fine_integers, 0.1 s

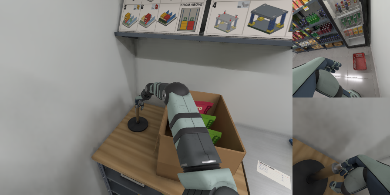R 610 -532 1054, -2 0 -100, 100 -9 -2, 26, tips 13 20 105, 18 58 105, 4 59 105, -11 59 102. L 201 475 1459, 36 5 -93, 83 -47 30, 81, tips 13 10 103, 18 -89 104, 3 -89 105, -11 -90 102. Base. Head -47 33. Camera 115 -66 1575, 57 -61 -54, -73 -68 0
60997,-53189,105419,-23113,-21131,193,2576,1286,2015,10479,1785,5842,10541,350,5858,10535,-1067,5912,10219,20123,47543,145904,25212,15338,5099,8060,1260,1028,10332,1775,-8899,10427,333,-8947,10526,-1056,-9013,10209,0,0,0,-8191,5733

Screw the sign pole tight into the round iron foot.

61363,-52912,105414,-23118,-21131,186,2501,1309,2048,10435,1728,5829,10490,334,5851,10516,-1065,5892,10214,20111,47476,145930,25219,15337,5107,8060,1259,1026,10333,1776,-8897,10428,333,-8946,10526,-1057,-9014,10208,16,13,-1,-8189,5733
